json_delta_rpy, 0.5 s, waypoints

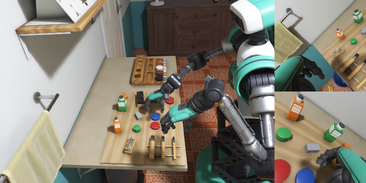R 497 91 54, 0 0 -100, 100 -9 0, 64, tips 15 7 124, 24 86 126, 7 86 125, -10 41 66, -21 39 60. L 334 419 263, 0 -1 -100, -100 2 0, 41, tips 16 -22 124, 21 -67 125, 4 -90 125, -12 -91 122, -27 -92 108. Base. Camera 286 1014 857, 26 -77 -58, -96 -26 -8

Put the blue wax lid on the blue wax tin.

{"right": {"position": {"x": -2.6, "y": 14.3, "z": -0.4}, "rotation": {"roll": 0.3, "pitch": -0.1, "yaw": 0.0}, "thumb": {"thumb_x": 0.1, "thumb_y": 0.3, "thumb_z": 0.0}, "index": {"index_x": -0.1, "index_y": 0.7, "index_z": 0.0}, "middle": {"middle_x": 0.0, "middle_y": 0.2, "middle_z": 0.0}, "ring": {"ring_x": -0.1, "ring_y": -0.6, "ring_z": 0.3}, "little": {"little_x": 0.8, "little_y": 0.2, "little_z": -0.7}}, "left": {"position": {"x": -0.1, "y": -0.5, "z": -0.1}, "thumb": {"thumb_x": -0.1, "thumb_y": 0.2, "thumb_z": 0.0}, "index": {"index_x": 0.0, "index_y": 0.1, "index_z": 0.0}, "middle": {"middle_x": 0.0, "middle_y": 0.1, "middle_z": 0.0}, "ring": {"ring_x": -0.1, "ring_y": -0.3, "ring_z": 0.0}, "little": {"little_x": 0.1, "little_y": -0.4, "little_z": 0.2}}}
